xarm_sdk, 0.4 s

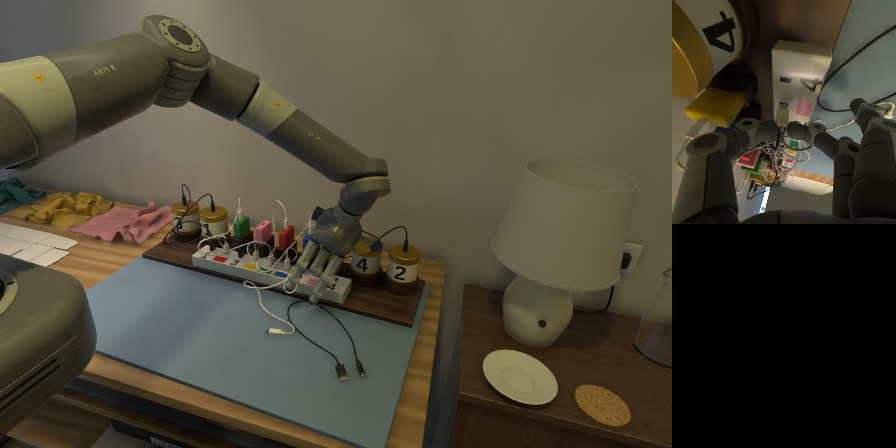R 706 -104 99, 18 42 -89, -98 -1 -20, 9, tips 0 -19 159, 30 94 176, 0 13 161, -30 94 176. Base. Camera -74 -423 627, 84 30 -45, 36 -93 4
arm.set_servo_cartesian([706.0, -103.7, 99.4, -167.4, 24.1, -84.2])
arm.set_gripper_position(50)
arm.move_thumb(0.0, -19.0, 158.7)
arm.move_index(30.3, 94.3, 175.7)
arm.move_middle(0.0, 13.2, 160.8)
arm.move_ring(-30.3, 94.4, 176.0)
base.move(0.0, 0.0, 0.0)

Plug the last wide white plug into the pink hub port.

arm.set_servo_cartesian([706.4, -102.3, 97.3, -167.2, 24.7, -83.8])
arm.set_gripper_position(0)
arm.move_thumb(0.0, -10.9, 154.4)
arm.move_index(30.3, 94.8, 175.3)
arm.move_middle(0.0, 1.2, 153.9)
arm.move_ring(-30.3, 94.5, 175.9)
base.move(-0.1, 0.0, 0.0)
